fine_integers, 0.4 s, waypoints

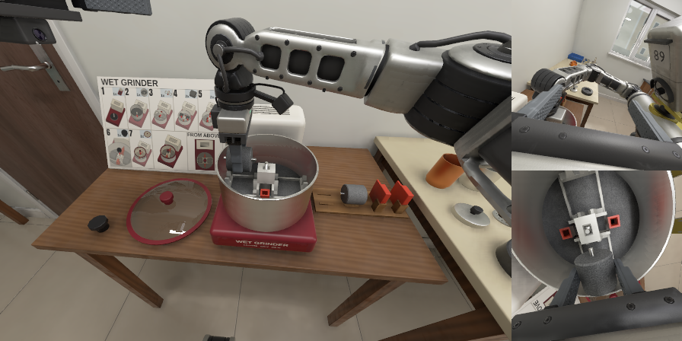R 449 64 189, 0 1 -100, -100 1 0, 55. L 344 163 451, -4 -100 -7, -99 3 12, 110. Base. Head 4 42. Camera 124 6 447, 74 5 -67, 7 -100 0
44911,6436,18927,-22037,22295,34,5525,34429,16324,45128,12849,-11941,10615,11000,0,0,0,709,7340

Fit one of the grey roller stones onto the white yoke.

44915,6277,17658,-22061,22310,-19,4524,34400,16318,45134,12855,-11941,10612,11000,-2,4,-2,703,7339
